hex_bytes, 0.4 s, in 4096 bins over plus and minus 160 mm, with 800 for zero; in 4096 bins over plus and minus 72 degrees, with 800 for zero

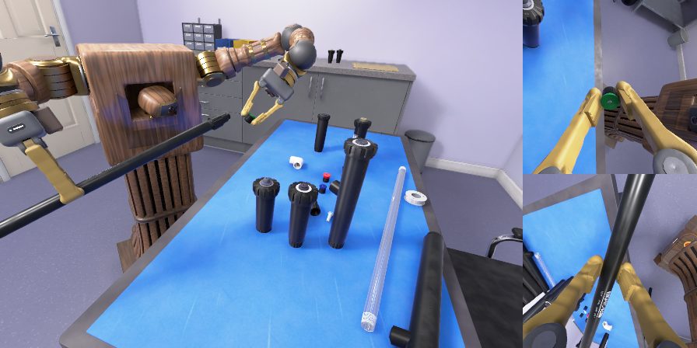R -294 239 339, 41 91 -10, -59 35 73, 20. L -18 207 653, -61 68 -40, -77 -63 10, 18. Camera 418, 2 50 87, 100 -4 0

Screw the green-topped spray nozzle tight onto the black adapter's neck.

800800800800800800FEDA1993487461D9646B0FDD
